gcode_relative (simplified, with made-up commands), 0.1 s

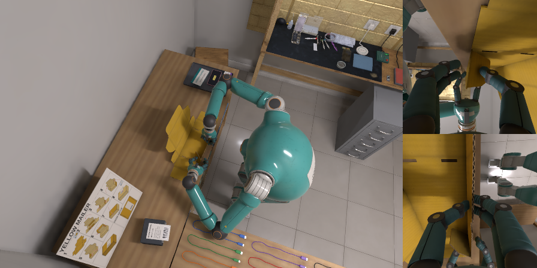R 384 -29 48, -5 2 -100, -100 0 5, 0, tips 0 -7 144, 12 7 145, -12 6 146. L 392 102 41, -1 -83 -56, 100 -1 0, 35, tips 0 27 146, 12 -25 147, -12 -25 146. Base. Camera 244 689 1510, 12 -45 -88, -94 -33 4

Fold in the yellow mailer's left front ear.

T1 M100 (index) 0.0 -0.7 -1.2
T2 G91 G1 X-0.3 Y-1.0 Z0.0 A0.0 B0.0 C0.0 S34.4
